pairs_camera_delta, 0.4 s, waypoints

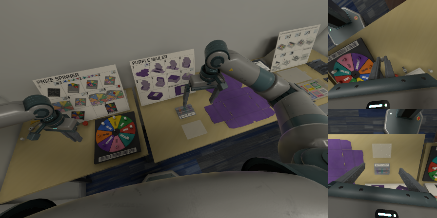R 171 -34 621, 0 56 83, -99 14 -9, 128. L -447 156 641, -1 63 78, -100 -6 3, 14. Base. Camera 1517, 0 -55 -83

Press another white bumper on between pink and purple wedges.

R: position x=+0 y=+0 z=+0 | L: position x=+145 y=+7 z=-3 rotation rx=-0.1 ry=+0.8 rz=+0.2 grip=-14 | base forward=+0 left=+0 turn_left=+0.0
